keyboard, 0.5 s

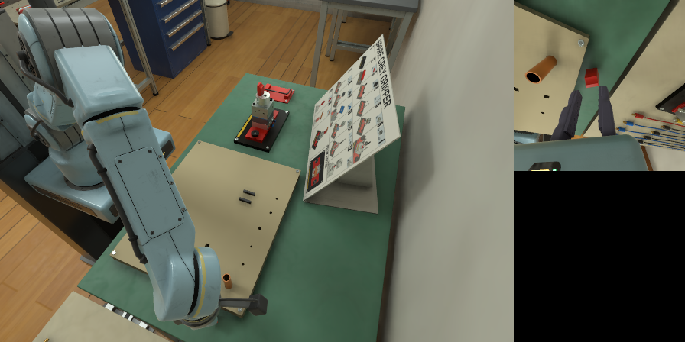R -98 554 117, -1 100 -1, 22 -1 -98, 27. Base. Camera 602, -1 77 64, 100 2 0

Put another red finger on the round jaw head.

> d1 f29 w3 e1
